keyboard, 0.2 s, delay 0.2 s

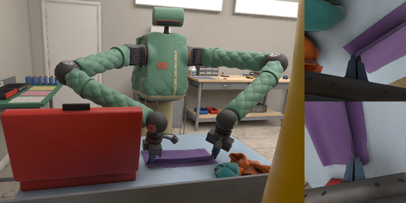R 14 478 919, -7 94 32, 21 33 -92, 2. L 312 476 987, -7 94 32, -80 -25 54, 2. Base. Camera 504, 1 22 97, 100 -4 0

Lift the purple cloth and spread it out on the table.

R> f1 x2 L> f1 x2
